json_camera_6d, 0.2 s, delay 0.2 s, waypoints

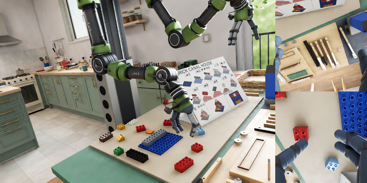R 192 158 798, 16 95 27, -58 -13 80, 46, tips 0 -32 145, 12 31 147, -12 31 147. L 507 -247 940, 17 95 25, 94 -24 25, 126, tips 0 75 145, 12 -74 147, -12 -74 147. Base. Camera 467, -17 -95 -25
{"right": {"position": [0.192, 0.158, 0.798], "rotation": [-0.797, 0.285, -0.532, -0.581, -0.125, 0.804], "gripper": 0.046, "thumb": [0.000, -0.032, 0.145], "index": [0.012, 0.031, 0.147], "middle": [-0.012, 0.031, 0.147]}, "left": {"position": [0.507, -0.247, 0.940], "rotation": [-0.301, -0.195, 0.933, 0.938, -0.236, 0.254], "gripper": 0.126, "thumb": [0.000, 0.075, 0.145], "index": [0.012, -0.074, 0.147], "middle": [-0.012, -0.074, 0.147]}, "base": [0.000, 0.000, 0.000]}

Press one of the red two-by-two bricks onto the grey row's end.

{"right": {"position": [0.224, 0.156, 0.760], "rotation": [-0.820, 0.279, -0.500, -0.548, -0.126, 0.827], "gripper": 0.046, "thumb": [0.000, -0.032, 0.145], "index": [0.012, 0.031, 0.147], "middle": [-0.012, 0.032, 0.147]}, "left": {"position": [0.506, -0.247, 0.940], "rotation": [-0.300, -0.192, 0.934, 0.939, -0.232, 0.254], "gripper": 0.126, "thumb": [0.000, 0.075, 0.145], "index": [0.012, -0.074, 0.147], "middle": [-0.012, -0.074, 0.147]}, "base": [0.000, 0.000, 0.000]}
